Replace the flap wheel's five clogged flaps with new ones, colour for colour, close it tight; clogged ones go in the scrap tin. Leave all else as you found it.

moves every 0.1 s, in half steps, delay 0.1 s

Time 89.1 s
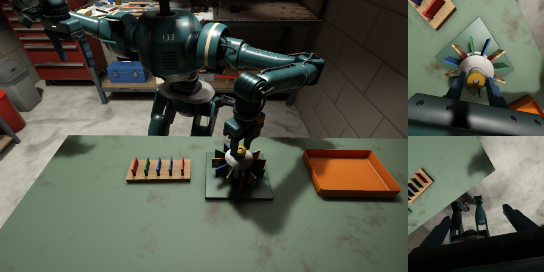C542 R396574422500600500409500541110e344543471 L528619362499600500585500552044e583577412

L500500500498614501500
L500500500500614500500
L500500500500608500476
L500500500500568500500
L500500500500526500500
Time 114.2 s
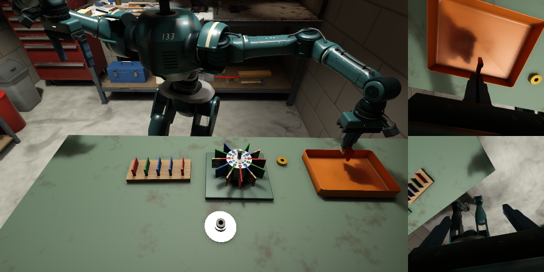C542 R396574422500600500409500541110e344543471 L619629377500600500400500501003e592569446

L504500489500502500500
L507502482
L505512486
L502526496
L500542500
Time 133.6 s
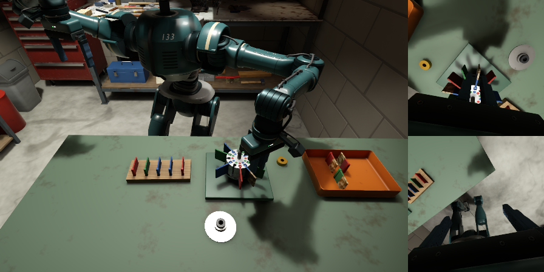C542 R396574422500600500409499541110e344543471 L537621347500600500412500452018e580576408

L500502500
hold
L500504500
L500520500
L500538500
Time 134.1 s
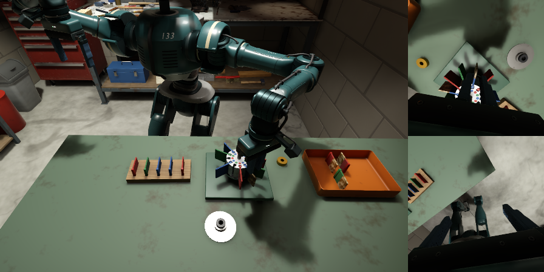C542 R396574422500600500409500541110e344542471 L536622347500600500412500452018e580576408

L502546499
L500546500500500500482
L501528502
L500510500
L500500500
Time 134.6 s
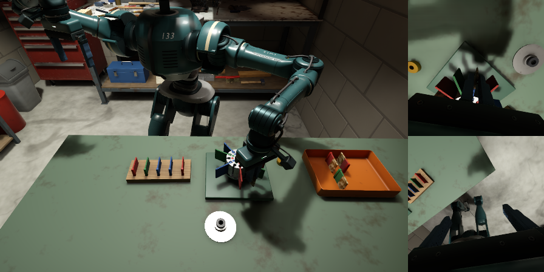C542 R396574422500600500409500541110e344542471 L536632347500600500412500452006e580577408

hold
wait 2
L500498500
L500492500
L500472500
L500450500
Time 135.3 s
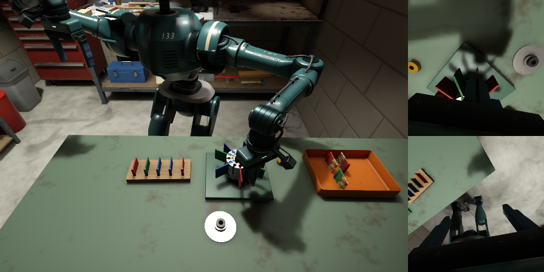C542 R396574422500600500409500541110e344542471 L536631347500600500412500452003e580577408

L500430500
L503420500
L523422507500504500500
L547432515500510500500
L580452525500518500500
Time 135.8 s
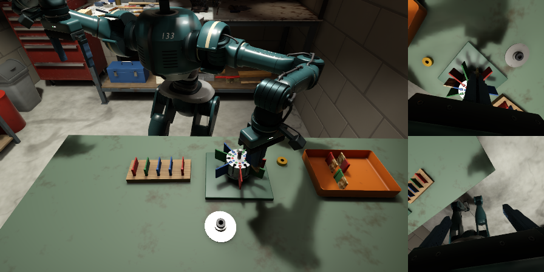C542 R396574422500600500409500541110e344542471 L538613348500600500412499453003e580575408

L603472532500524500500e536490563
L621488538502528499500e537496577
L626498542502530499500e533496578
L627506541500530500500e527498578
L623516539500530500500e519496571
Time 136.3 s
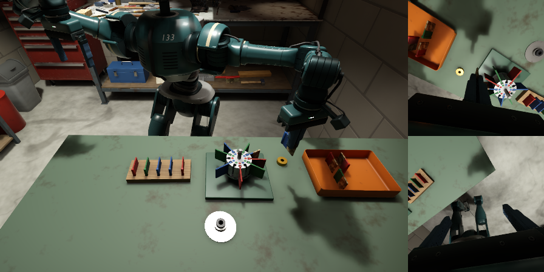C542 R396574422500600500409500541110e344543471 L565606357500600500404500473003e588573425

L619530537502528499500
L611544536502526499500
L592566530502522499500
L568582523499516498500
L540578512499510498500
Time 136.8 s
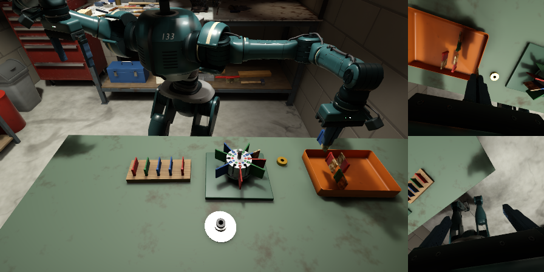C542 R396574422500600500409500541110e344543471 L595616367499600500400499497003e592571441

L516558505
L503530500500502500500
hold
hold
hold
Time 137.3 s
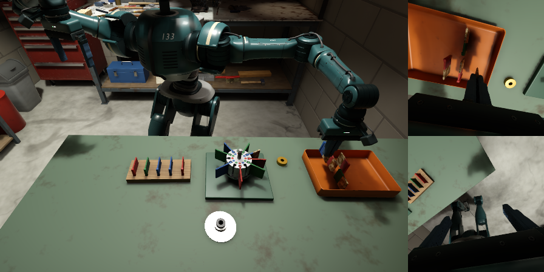C542 R396574422500600500409500541110e344543471 L601629369500600500400500502003e592571443

L500500500
L500502500
L500512500
L500526497e500510497
L502542499
L502550499
L501546502
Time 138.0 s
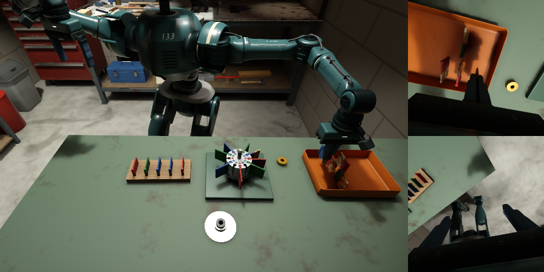C542 R396574422500600500409500541110e344543471 L601634369500600500400500502003e592573443

L500534500500500500515
L500518500
hold
hold
hold
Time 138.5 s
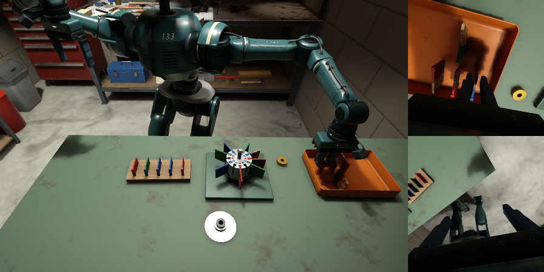C542 R396574422500600500409500541110e344543471 L601642369500600500400500502018e592573442

hold
hold
L500492500
L500480500
L500462500
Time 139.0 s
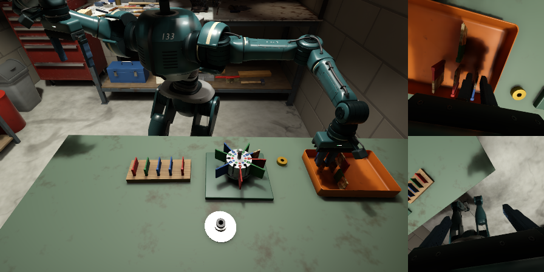C542 R396574422500600500409500541110e344543471 L601641369500600500400500502018e592573442

L497444500500502500500
L480426500500510500500
L458418502500520500500
L427434503500538500500e500502507
L402458505500552500500e500508497
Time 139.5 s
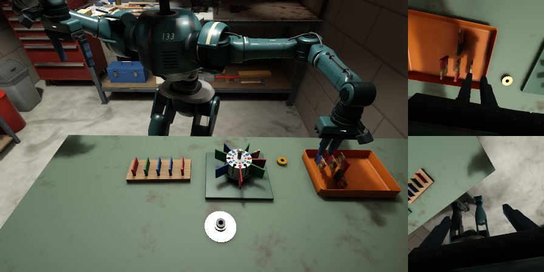C542 R396574422500600500409499541110e344543471 L597625369500600500400500509018e592571444

L387480504500558500500
L381494503500562500500
L381500506501562502500
L382502508501560502500
L386504507501558502500
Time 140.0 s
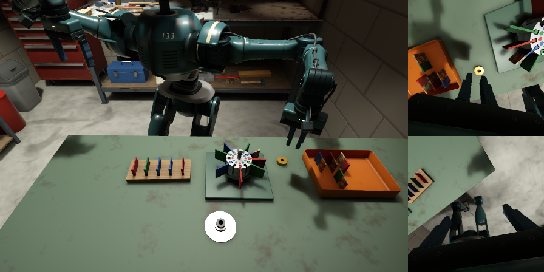C542 R396574422500600500409499541110e344542471 L568619369501600500419501558018e592572440

L394506503500556503500
L421508503500542503500
L450510503500526500500
L477508503500512500500
L493504500
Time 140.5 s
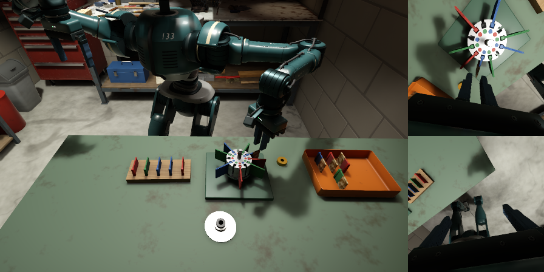C542 R396574422500600500409499541110e344542471 L544621370500600499450501587018e590572430

hold
hold
hold
hold
hold
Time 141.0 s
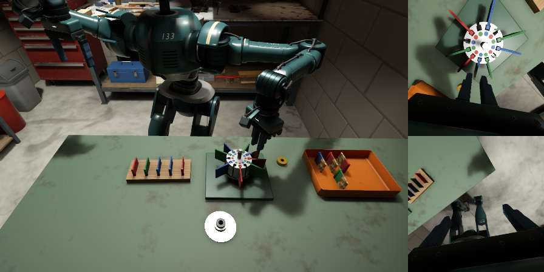C542 R396574422500600500409500541110e344542471 L543621370500600499452500587018e589572429

hold
hold
hold
hold
hold
